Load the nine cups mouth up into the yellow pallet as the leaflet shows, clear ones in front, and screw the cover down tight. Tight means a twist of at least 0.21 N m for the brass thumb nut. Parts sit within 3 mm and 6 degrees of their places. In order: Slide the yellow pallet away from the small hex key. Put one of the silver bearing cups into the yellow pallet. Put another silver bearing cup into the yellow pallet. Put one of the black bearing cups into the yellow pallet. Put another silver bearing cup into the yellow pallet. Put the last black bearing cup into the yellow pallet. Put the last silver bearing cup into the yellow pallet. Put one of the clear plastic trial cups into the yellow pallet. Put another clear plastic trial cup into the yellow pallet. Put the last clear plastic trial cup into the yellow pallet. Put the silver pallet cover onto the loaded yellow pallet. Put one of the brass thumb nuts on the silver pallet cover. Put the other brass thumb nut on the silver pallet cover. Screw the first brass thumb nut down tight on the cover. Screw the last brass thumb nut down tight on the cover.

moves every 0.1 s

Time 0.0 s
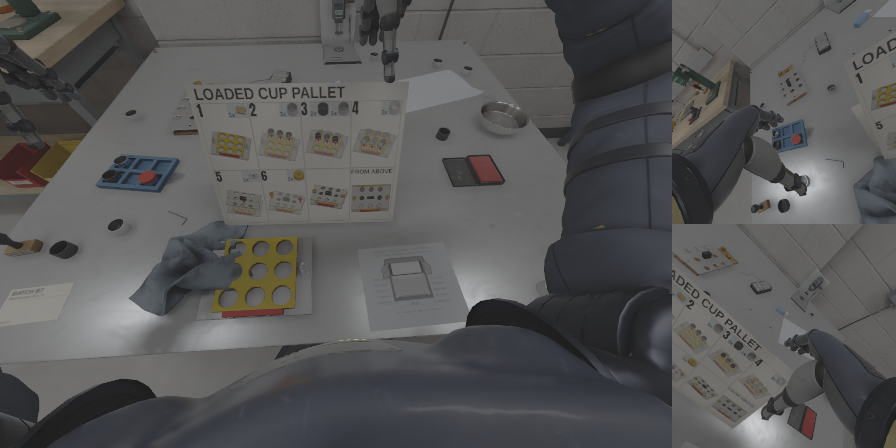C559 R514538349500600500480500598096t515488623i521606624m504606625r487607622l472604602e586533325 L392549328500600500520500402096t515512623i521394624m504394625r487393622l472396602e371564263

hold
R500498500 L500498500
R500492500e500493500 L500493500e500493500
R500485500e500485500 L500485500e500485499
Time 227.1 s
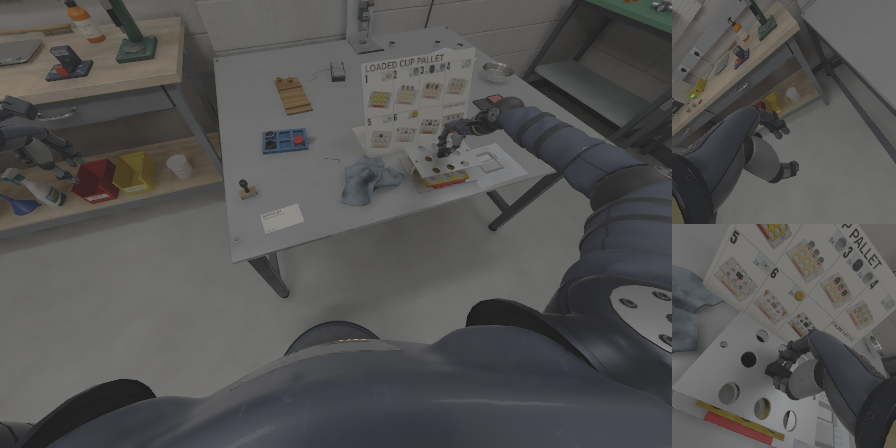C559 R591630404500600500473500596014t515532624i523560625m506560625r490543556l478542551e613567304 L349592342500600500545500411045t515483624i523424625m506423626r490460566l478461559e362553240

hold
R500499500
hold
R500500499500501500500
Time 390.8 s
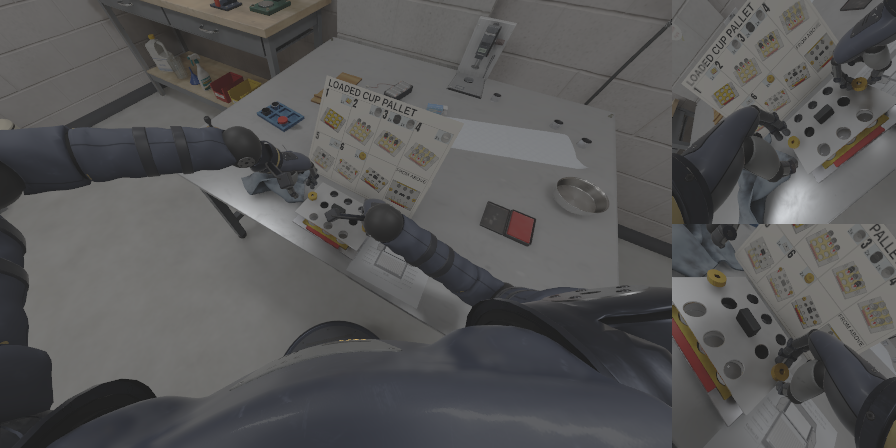C559 R521638333500600500514500599023t507527624i526564625m506566625r491541557l478541552e586620275 L476618350500600500430500429037t515479624i524427626m506427625r490460566l479461560e394544293

Rt500497500i500503500m500503500
Rt501495500i500505500m500505500r499500501l500500501
Rt505494500i500509500m500506500r500498503l501499502
R500500500t506496500i499506500m500504500r500499506l501499505
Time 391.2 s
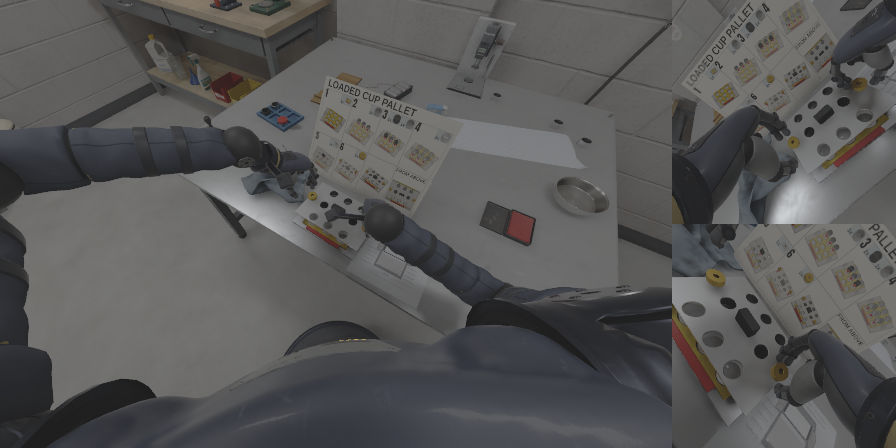C559 R521638333500600500514500599033t508522624i526569625m506571625r490540558l478540553e586620275 L476618350500600500430500429037t515479624i524427626m506427625r490460566l479461560e394545293

Rt506498500i498503500r500500504
Rr500500503
Rr500500502l500500502
Rr500500502
Rr500500502l500500502
hold
Rr500500502
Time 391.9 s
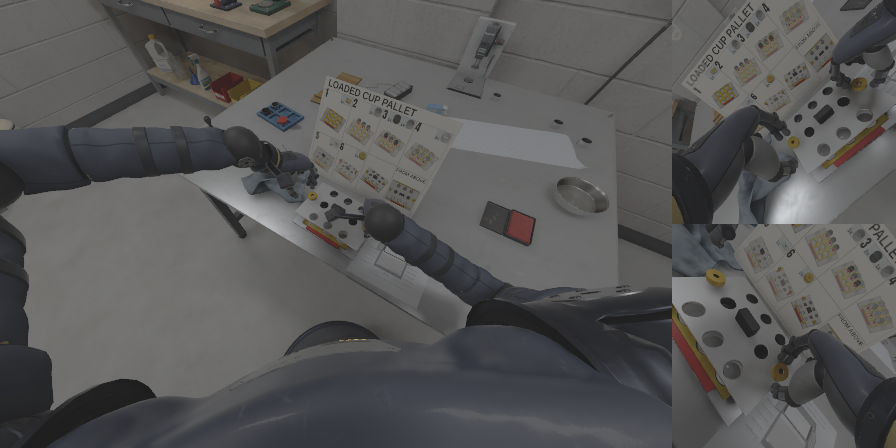C559 R521638333500600500514500599037t514520624i524573625m506573625r491540565l479539559e586620275 L476618350500600500430500429037t515479624i524427626m506427625r490460566l479461560e394545293

R500498500 L500499498t500507500i500494500m500494500
R500492500 L498497494t500512500i500489500m500489500
R500484500500499500500e499497511 L496494487i500490500e493493494
R500473500500496500500 L493490477500499500500e486490488
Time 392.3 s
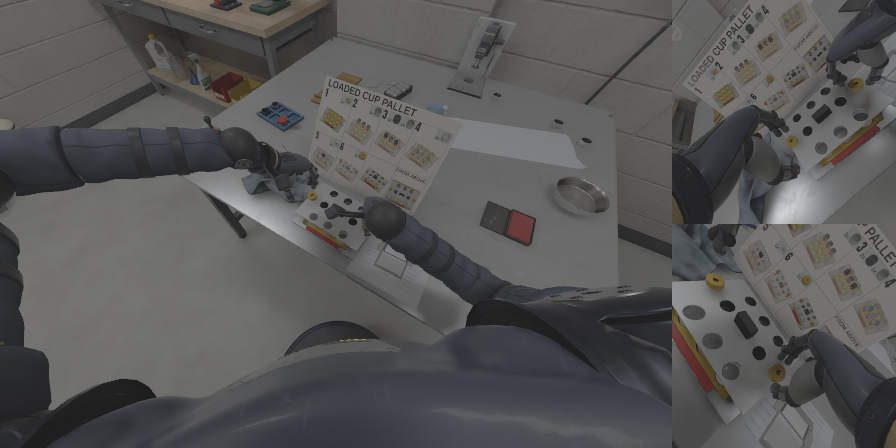C559 R521636333499600500514500599037t514520624i524573625m506573625r491540566l479539559e585619277 L475617349500600500430500429053t515487624i524419626m506419625r490460566l479461560e392543292

R500465500500493499500t501494500i500507500m500507500 L491486468e481490483
R500462500500488499500t501489500i500512500m500512500 L490484462
R499464500500485500500 L489482460
R500467500500484500500 L490484461
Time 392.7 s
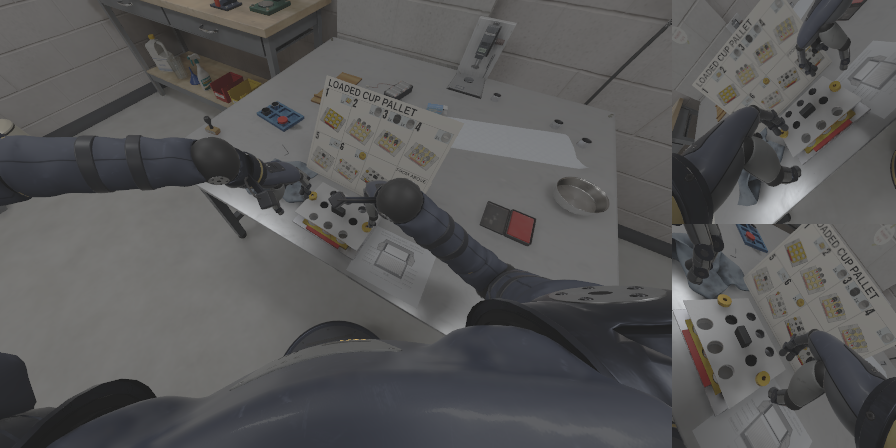C559 R521620333500600500498500600056t515511624i524583625m506583625r491540566l479539559e585615286 L471610332500600501431501428060t515491624i524416626m506416625r490460566l479461560e383539283

R501469500500484500500 L492486467
R501473500500485500500 L494490477
R500478500500487500500 L496494486
R500485500500491500500e506489511
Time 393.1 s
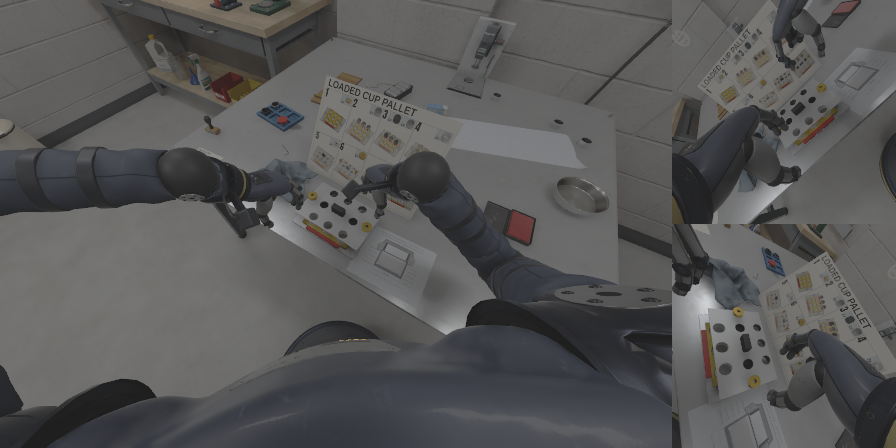C559 R521609333500600501478499598060t515509624i524584625m506584625r491540566l479539559e587611292 L468606322500600501431501428060t515491624i524416626m506416625r490460566l479461560e378538277

R500491500500494500500e508489509
R500496500
hold
hold
R500500500
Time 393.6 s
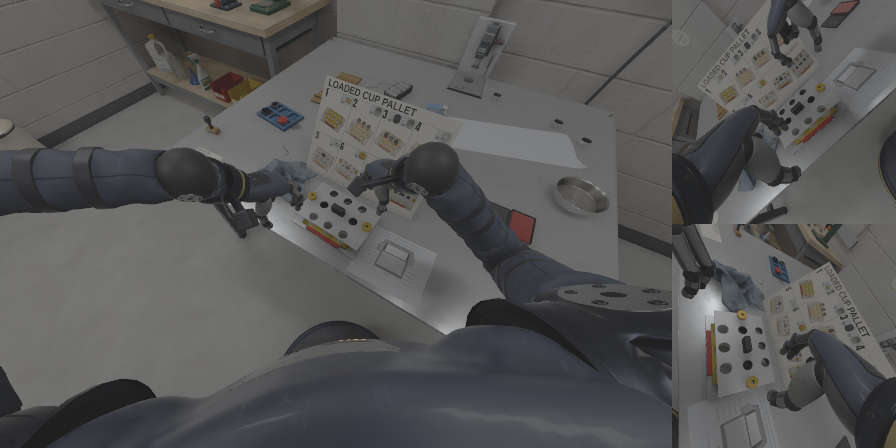C559 R521605333500600501471499596060t515509624i524584625m506584625r491540566l479539559e589608294 L468606321500600500430500428060t515491624i524416626m506416625r490460566l479461560e378538276

hold
hold
R500501500
hold
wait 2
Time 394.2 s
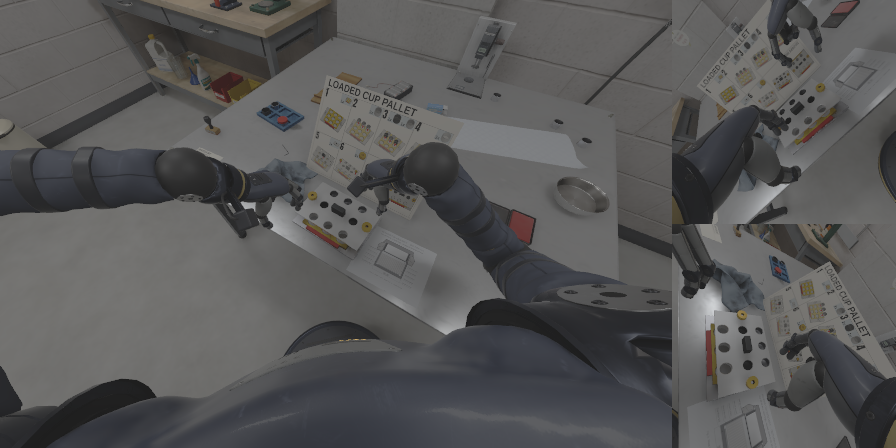C559 R521606333500600501471499596060t515509624i524584625m506584625r491540566l479539559e589608294 L468606322500600500430500428060t515491624i524416626m506416625r490460566l479461560e378538277

hold
hold
hold
hold
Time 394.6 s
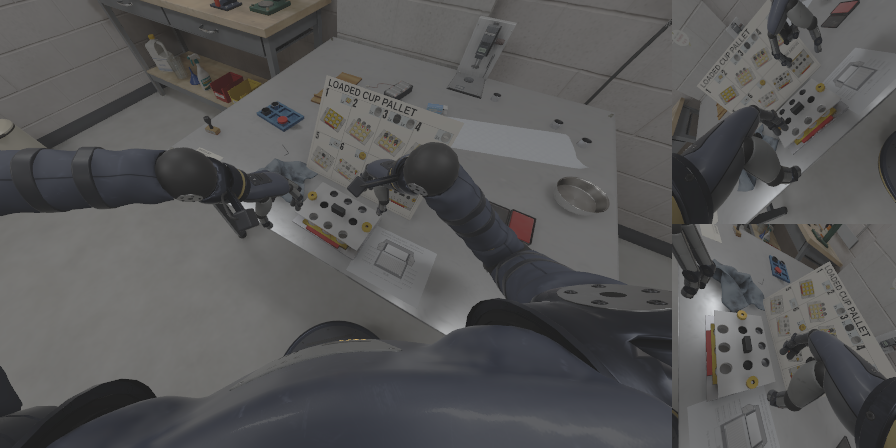C559 R521606333500600501471499596060t515509624i524584625m506584625r491540566l479539559e589608294 L468606321500600500430500428060t515491624i524416626m506416625r490460566l479461560e378538277

done
